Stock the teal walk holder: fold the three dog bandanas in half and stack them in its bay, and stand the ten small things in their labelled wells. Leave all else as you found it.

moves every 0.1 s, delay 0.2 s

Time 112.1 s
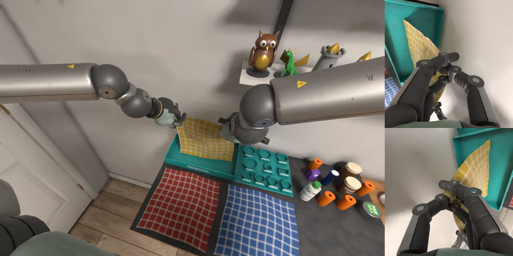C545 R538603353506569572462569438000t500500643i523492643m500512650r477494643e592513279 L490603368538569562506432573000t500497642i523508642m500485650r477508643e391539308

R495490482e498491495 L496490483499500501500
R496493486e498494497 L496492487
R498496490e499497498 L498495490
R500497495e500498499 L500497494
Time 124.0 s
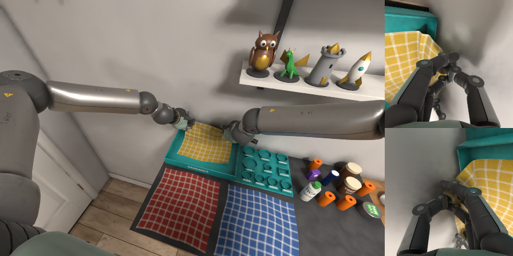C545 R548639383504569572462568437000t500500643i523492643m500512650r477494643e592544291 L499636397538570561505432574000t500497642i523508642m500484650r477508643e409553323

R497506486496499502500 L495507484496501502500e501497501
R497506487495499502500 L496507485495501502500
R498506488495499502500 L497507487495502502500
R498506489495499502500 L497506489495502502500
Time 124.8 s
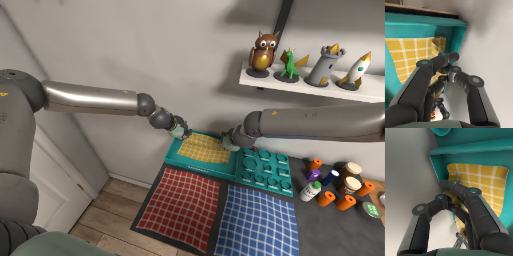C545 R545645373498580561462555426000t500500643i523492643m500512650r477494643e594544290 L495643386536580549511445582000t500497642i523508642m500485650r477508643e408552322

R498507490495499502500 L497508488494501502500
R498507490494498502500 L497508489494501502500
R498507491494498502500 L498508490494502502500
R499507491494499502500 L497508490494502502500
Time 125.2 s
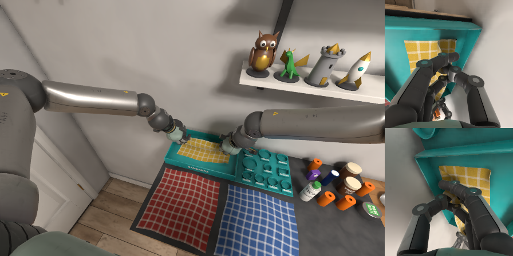C545 R543649369494584554462548421000t500500643i523492643m500512650r477494643e595545290 L494647381535584541515452586000t500497642i523508642m500485650r477508643e408552322

R499507491494499502500 L497508490494502502500
R499506492495498502500 L498508490494501502500
R499505493495498501500 L498506492495501502500
R500504494496499501500 L498504494497501501500
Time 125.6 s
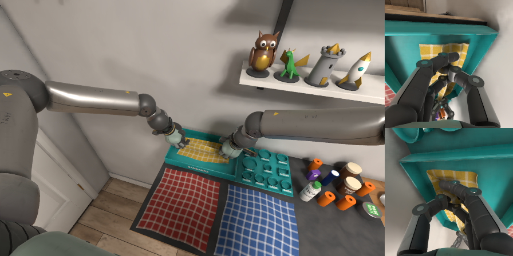C545 R542653365491589545462539416000t500500643i523492643m500512650r477494643e595547290 L492651377534589532518461590000t500497642i523508642m500485650r477508643e409552323

R499502496 L499503495498501501500
R500501497
hold
R501499498
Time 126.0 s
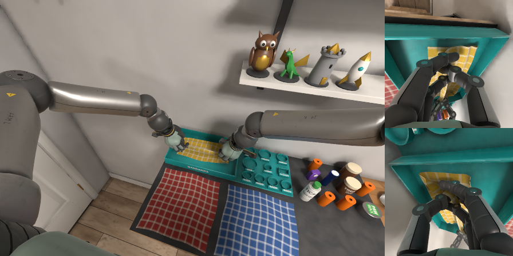C545 R542654363489590541463535414000t500500643i523492643m500512650r477494643e595548290 L492653375533590528520465591000t500497642i523508642m500485650r477508643e410553323

L500499499
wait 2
R501499498499500500500 L500500498
R501500497 L500500497499500501500
R500501496498499499500 L500501496499500502500
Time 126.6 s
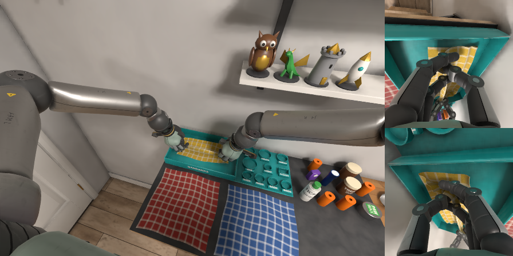C545 R542654363489590541463535414000t500500643i523492643m500512650r477494643e596548290 L491653375532591527520465592000t500497642i523508642m500485650r477508643e410553324

R500501494497499498500 L500501496499500503500
R500501494497500498500 L499502495499501504500
R500501493497500498500 L499502495499501504500
R500502492496499497500 L499502495499500504500
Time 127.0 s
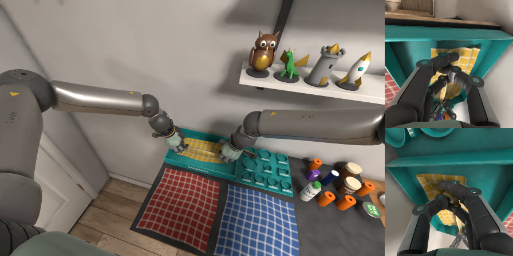C545 R542655362491592538464532412000t500500643i523492643m500512650r477494643e594547290 L491655374529592526521467592000t500497642i523508642m500485650r477508643e411552324

R500502493496499497500 L499502494499500504500
R501501493497500498500 L499502495499501504500
R501501494497500499500 L499502496498501503500
R501501495498500499500 L499501496499500502500
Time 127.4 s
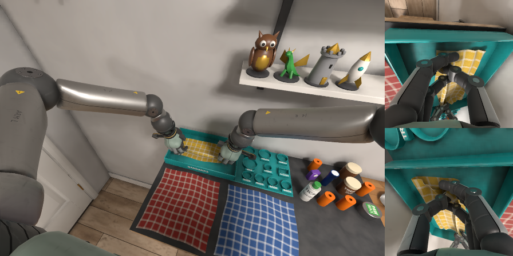C545 R541656359494594532466529410000t500500643i523492643m500512650r477494643e591547292 L490656372524594524524470592000t500497642i523508642m500485650r477508643e414552325

R501500496499500499500 L500500497500500502500
L500500498
hold
hold
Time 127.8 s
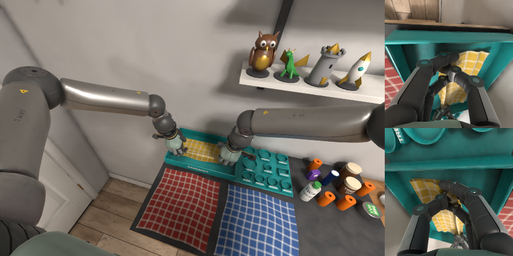C545 R541657358495595530467527410000t500500643i523492643m500512650r477494643e590547292 L490657371522595522525472593000t500497642i523508642m500485650r477508643e416552326

hold
Rt500508495i500502501m500483493r500502501 Lt500494496i500497501m500517493r500497500
Rt500496499i500512503m500493495r500511503 Lt500505500i500487503m500509495r500488502
Rt500484502i500522504m500504497r500519504 Lt500519503i500478504m500499497r500483503
Rt500480502i500518502m500507497r500518502 Lt500523503i500482502m500495497r500479503
Rt500479503i500518502m500509498r500517502 Lt500523503i500482502m500494498r500481503
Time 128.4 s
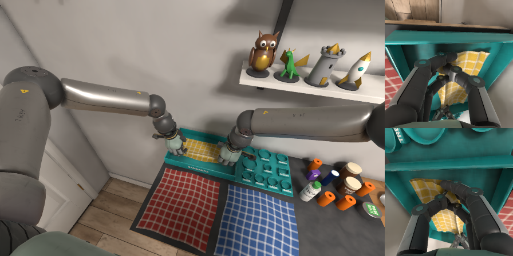C545 R541657357495595530467527410000t500498642i523498644m500512649r477499644e590547292 L490657371521595522526473593000t500500642i523502644m500485649r477502644e416552326

Rt500488501m500506499r500511501 Lt500513501r500487501
Rt500495501m500503500 Lt500505500m500498500
Rt500499500i500503500
hold
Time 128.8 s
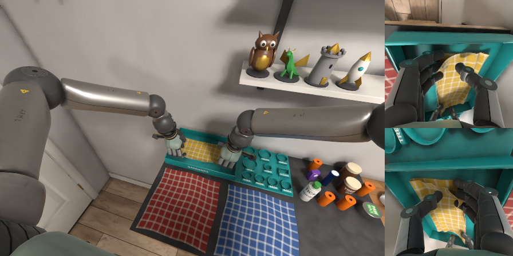C545 R542657357495595530467527410023t500479645i523518647m500520646r477518647e590547292 L490657371521595522526473593023t500522645i523482647m500481646r477482647e416552326

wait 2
Rm500499500 L500498498
R500499498
R500498497 L500498498
R500498497 L500497497
R500498497
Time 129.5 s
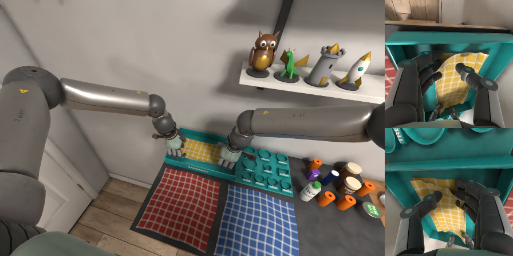C545 R541657357495595530467527410023t500478645i523519647m500520647r477519647e590547292 L490657371521595522526472593024t500522645i523480647m500480647r477480646e416552326

R500497497 L500497497
R500496497 L500497497e503497501
R500496497 L500496496
R500496496 L500496495
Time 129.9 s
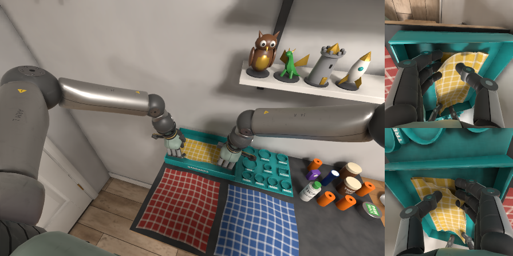C545 R541656357495595530467527410023t500478645i523519647m500519647r477519647e591547292 L489656370521595522526473593024t500522645i523480647m500480647r477480646e415551326

R500496495 L499496495
R499495495 L499495495
R500495496 L499495496
R500497497
